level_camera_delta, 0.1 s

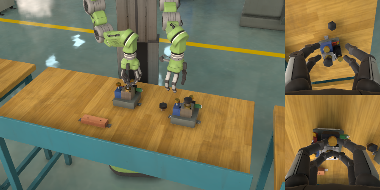R -75 878 1379, 0 100 1, 97 0 -25, 17, tips 18 -16 145, 18 17 146, -18 4 141, -18 -5 141. L 146 816 1249, 0 100 0, 54 0 84, 64, tips 19 40 147, 18 -40 147, -18 -40 147, -18 40 147. Base. Camera 991, -1 57 82, 100 2 0

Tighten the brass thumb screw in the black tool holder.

R493500505500560500485t500532482i500454469m500470479r500530479 L500500500500500500501t500500500i500500500m500499500r500500500 B500500500
